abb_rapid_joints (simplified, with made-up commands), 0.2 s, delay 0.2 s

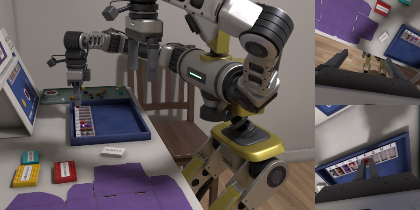R joints 103 43 -90 96 -80 98 -107, 459 -193 66, 0 -1 -100, -32 -95 1, 11. L joints 145 41 -109 91 -49 108 -130, 379 205 263, 0 0 -100, 0 -100 0, 110. Torso joints 226. Base. Camera 674 960 456, -39 -86 -33, -92 40 2
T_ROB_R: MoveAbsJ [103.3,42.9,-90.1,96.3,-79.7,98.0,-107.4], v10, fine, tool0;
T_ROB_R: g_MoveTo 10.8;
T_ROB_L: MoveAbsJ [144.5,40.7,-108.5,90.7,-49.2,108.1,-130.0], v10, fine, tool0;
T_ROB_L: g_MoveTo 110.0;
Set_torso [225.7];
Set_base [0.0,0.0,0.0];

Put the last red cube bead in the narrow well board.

T_ROB_R: MoveAbsJ [101.3,34.1,-89.4,98.3,-79.8,95.7,-104.2], v200, fine, tool0;
T_ROB_R: g_MoveTo 0.0;
Set_base [-0.1,0.0,0.0];
